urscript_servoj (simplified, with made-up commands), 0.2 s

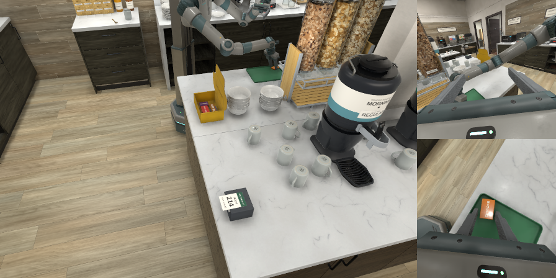R joints 58 11 -59 63 -121 72 -19, 761 10 25, 19 36 -91, 87 -49 -1, 51. L joints 35 34 -11 116 -69 75 -35, 525 103 377, 0 -98 -17, -100 0 3, 128. Torso joints 825. Base. Camera 1125 -2006 1110, -31 64 -70, 90 44 0
right: servoj([1.0099, 0.1857, -1.0290, 1.1078, -2.1116, 1.2550, -0.3308])
right: rq_move(154)
left: servoj([0.6103, 0.5856, -0.1915, 2.0263, -1.1975, 1.3172, -0.6043])
left: rq_move(0)
set_torso([0.825])
set_base([0.000, 0.000, 0.0000])

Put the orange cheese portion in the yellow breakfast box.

right: servoj([1.0059, 0.1831, -1.0302, 1.1013, -2.1159, 1.2419, -0.3358])
right: rq_move(182)
